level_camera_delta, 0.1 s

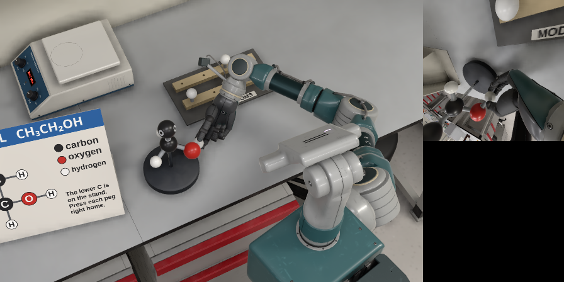R -49 1450 980, -44 4 -89, -15 98 12, 19, tips 14 28 125, 24 63 125, 6 62 125, -10 43 56, -22 42 51. Camera 1528, -1 83 56, 100 1 0

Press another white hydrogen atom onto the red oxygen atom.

R500501507501501500485t503518495i498493498m500493497r500500500l500500500
